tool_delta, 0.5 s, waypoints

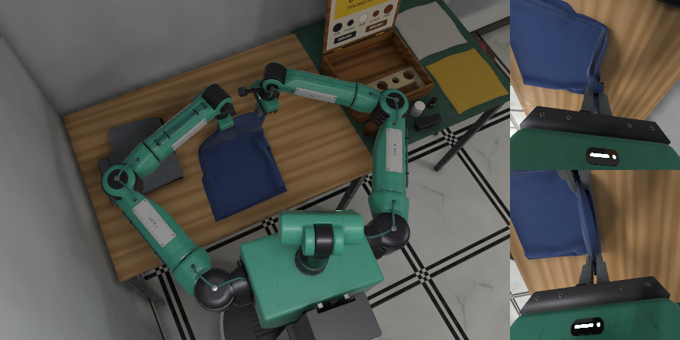R 49 1376 843, -20 98 0, -42 -9 90, 7. L -67 1376 788, 9 99 13, -41 -9 91, 7. Base. Camera 1559, 2 91 41, 100 -3 0

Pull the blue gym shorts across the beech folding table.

R500500500500500500501 L501500500500500500498 B478498500
